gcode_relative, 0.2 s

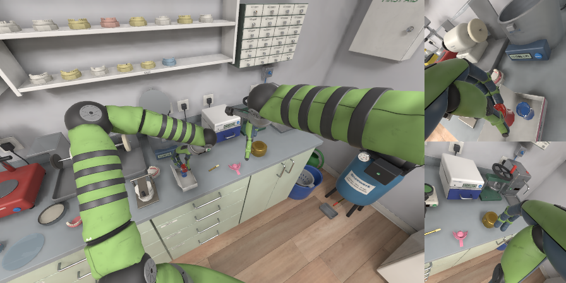R 519 40 348, 0 0 -100, 100 0 0, 118, tips 15 -28 141, 23 110 144, 6 110 144. L 520 334 117, -8 9 -99, -4 -100 -9, 31, tips 15 -17 147, 24 -63 143, 6 -63 144. Camera 53 28 746, 72 24 -65, 32 -95 0

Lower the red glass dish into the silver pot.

T2 G91 G1 X25.9 Y28.5 Z26.8 A0.0 B0.0 C0.0 S16.8
